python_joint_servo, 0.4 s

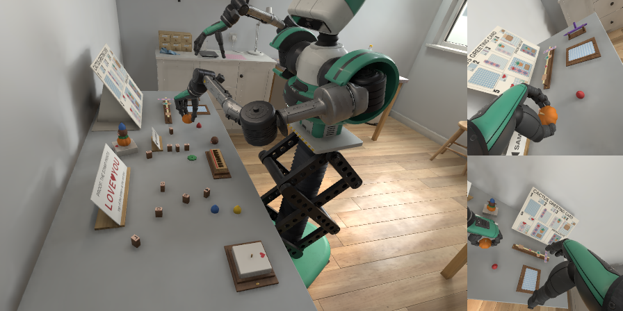R joints 79 118 -45 138 -87 74 -138, 343 -383 306, 1 0 -100, 97 -26 1, 96, tips 15 -12 123, 21 106 124, 4 106 125, -13 107 122, -28 104 102. L joints 76 0 -79 82 54 -62 21, 454 -221 90, 0 -1 -100, -51 86 -1, 37, tips 15 -19 124, 24 -70 125, 7 -73 126, -10 -42 56, -22 -42 51. Torso joints 241. Base. Camera 583 775 550, -28 -80 -54, -96 26 10
right.servo_j([1.381, 2.060, -0.777, 2.410, -1.518, 1.290, -2.404])
right.gripper.move(0.096)
right.move_thumb(0.015, -0.012, 0.123)
right.move_index(0.021, 0.106, 0.124)
right.move_middle(0.004, 0.106, 0.125)
right.move_ring(-0.013, 0.107, 0.122)
right.move_little(-0.028, 0.104, 0.102)
left.servo_j([1.319, 0.001, -1.378, 1.427, 0.948, -1.075, 0.367])
left.gripper.move(0.037)
left.move_thumb(0.015, -0.019, 0.124)
left.move_index(0.024, -0.070, 0.125)
left.move_middle(0.007, -0.073, 0.126)
left.move_ring(-0.010, -0.042, 0.056)
left.move_little(-0.022, -0.042, 0.051)
torso.move(0.241)
base.move(0.000, 0.000, 0.000)

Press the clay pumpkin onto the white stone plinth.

right.servo_j([1.382, 2.061, -0.777, 2.411, -1.517, 1.290, -2.404])
left.servo_j([1.280, 0.248, -1.350, 1.706, 0.929, -1.119, 0.420])
left.gripper.move(0.023)
left.move_thumb(0.017, -0.044, 0.118)
left.move_index(0.023, -0.059, 0.122)
left.move_middle(0.006, -0.059, 0.121)
left.move_ring(-0.010, -0.043, 0.056)
left.move_little(-0.021, -0.042, 0.051)
